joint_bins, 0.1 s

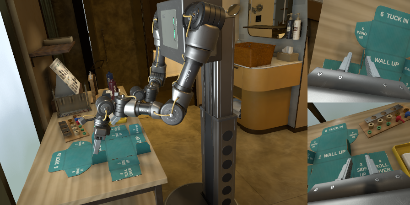R joints 4 21 -63 108 61 -53 6, 449 -161 93, 75 -2 -66, -2 -100 1, 40. L joints 18 -2 -32 85 36 -84 -5, 557 113 94, 34 1 -94, -1 -100 -2, 40. Torso joints 918. Base. Camera 501 1094 641, -22 -91 -35, -96 26 -9

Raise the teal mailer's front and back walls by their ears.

121 129 123 125 132 151 131 93 135 123 134 117 125 120 127 93 128 128 128 128
